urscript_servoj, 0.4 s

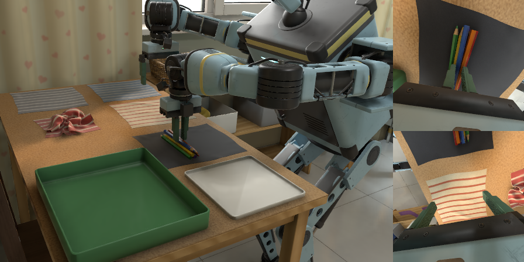R joints 139 59 -89 119 103 -97 -29, 451 -270 144, 1 0 -100, 100 0 1, 110. L joints 127 3 -95 85 92 -86 -10, 494 -56 33, -1 1 -100, -100 2 1, 16. Torso joints 279. Base. Camera 1028 847 506, -50 -77 -40, -85 53 5
servoj([2.4304, 1.0291, -1.5576, 2.0747, 1.7918, -1.6999, -0.5063]) # right
rq_move(0) # right
servoj([2.2103, 0.0553, -1.6500, 1.4758, 1.6133, -1.5047, -0.1717]) # left
rq_move(219) # left
set_torso([0.279])
set_base([0.000, 0.000, 0.0000])

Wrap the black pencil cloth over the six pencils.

servoj([2.4098, 0.9790, -1.5624, 2.0253, 1.7709, -1.6857, -0.5087]) # right
rq_move(46) # right
servoj([2.2344, 0.0583, -1.6241, 1.4758, 1.6345, -1.5342, -0.1748]) # left
